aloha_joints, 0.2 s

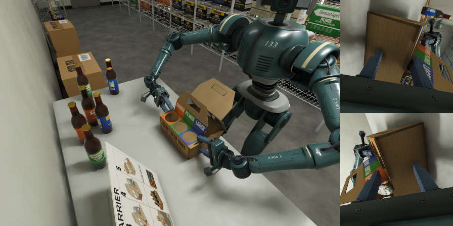R joints 69 50 -99 79 -19 55 -15, 470 -135 878, -6 92 -38, -3 -38 -92, 63. L joints 66 52 -98 87 -19 44 -16, 461 114 870, 3 -93 -37, 3 -37 93, 54. Torso joints 402. Base. Camera 855 501 1507, -39 -65 -65, -86 51 1
[1.151, 0.904, -1.710, 1.512, -0.328, 0.772, -0.279, 0.49, 1.204, 0.871, -1.733, 1.381, -0.327, 0.965, -0.267, 0.58, 0.402, 0.000, 0.000, 0.000]

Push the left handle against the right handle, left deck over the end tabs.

[1.168, 0.889, -1.748, 1.492, -0.309, 0.786, -0.255, 0.48, 1.271, 0.955, -1.744, 1.416, -0.358, 1.023, -0.215, 0.61, 0.402, 0.000, 0.000, 0.000]
